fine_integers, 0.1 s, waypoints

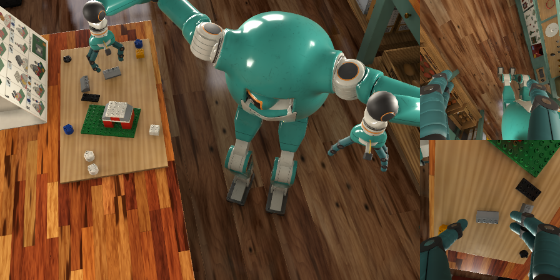R 121 -607 906, 1 0 -100, 71 -70 0, 75, tips 0 -49 145, 12 43 146, -12 44 147. L 371 296 1032, 1 0 -100, 0 -100 0, 126, tips 0 75 145, 12 -74 147, -12 -74 147. Base. Camera 1152 112 2158, -53 -17 -83, -29 96 -1
12133,-60688,90551,28988,12076,130,7488,0,-4873,14549,1151,4299,14642,-1152,4352,14675,37051,29628,103244,31402,-13,104,12610,0,7514,14545,1151,-7403,14656,-1152,-7403,14656,0,0,0

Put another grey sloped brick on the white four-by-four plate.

9933,-62012,87933,29528,10407,59,7179,0,-4565,14535,1151,4516,14641,-1152,4460,14675,37090,29631,103273,31417,6,-4,12610,0,7514,14545,1151,-7403,14656,-1152,-7403,14656,13,13,-2
